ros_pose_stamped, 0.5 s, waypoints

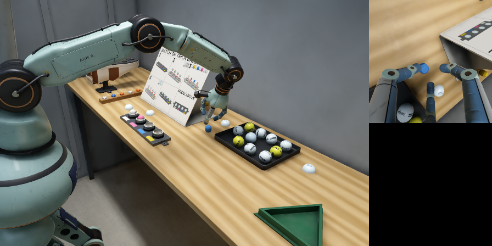R 616 137 69, -14 38 -92, 65 73 20, 45, tips 0 -30 147, 26 15 146, -27 16 147. Base. Camera 147 -823 585, 31 83 -46, 94 -35 0
pose: {position: {x: 0.6165, y: 0.1366, z: 0.0692}, orientation: {x: -0.333, y: -0.920, z: -0.158, w: 0.132}}
gripper: {position: 0.0448}
thumb: {thumb_x: 0.0000, thumb_y: -0.0305, thumb_z: 0.1470}
index: {index_x: 0.0257, index_y: 0.0153, index_z: 0.1464}
middle: {middle_x: -0.0266, middle_y: 0.0156, middle_z: 0.1470}
base: {forward: 0.0000, left: 0.0000, turn_left: 0.000}

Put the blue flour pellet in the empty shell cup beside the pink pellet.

pose: {position: {x: 0.6140, y: 0.1438, z: 0.0334}, orientation: {x: -0.333, y: -0.920, z: -0.158, w: 0.132}}
gripper: {position: 0.0365}
thumb: {thumb_x: 0.0000, thumb_y: -0.0245, thumb_z: 0.1460}
index: {index_x: 0.0207, index_y: 0.0123, index_z: 0.1464}
middle: {middle_x: -0.0206, middle_y: 0.0116, middle_z: 0.1460}
base: {forward: 0.0000, left: 0.0002, turn_left: 0.000}
